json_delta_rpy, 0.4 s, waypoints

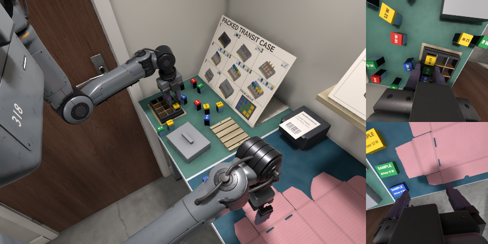R 414 -168 134, 0 0 -100, 0 -100 0, 94. L 390 368 65, 0 0 -100, -99 -16 0, 34. Base. Camera 239 -351 739, 15 64 -75, 92 -37 -13

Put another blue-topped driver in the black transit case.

{"right": {"position": {"x": 0.1, "y": -0.4, "z": 0.1}}, "left": {"position": {"x": 47.1, "y": -76.4, "z": 4.2}, "rotation": {"roll": 0.0, "pitch": 0.0, "yaw": 25.2}}, "base": {"forward": 0.0, "left": -0.2, "turn_left": 0.0}}
